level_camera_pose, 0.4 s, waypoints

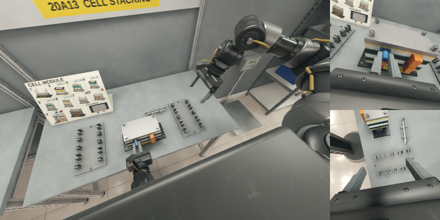R 160 429 418, -38 92 -6, -35 -8 93, 100. L -148 615 218, -32 34 88, 94 0 34, 16. Base. Camera 1600, 0 81 59, 100 0 0
R540607355462592494465492593100 L463654304468534588594500534016 B500500500

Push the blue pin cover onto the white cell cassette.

R540607354 L462654307470535589595500532000
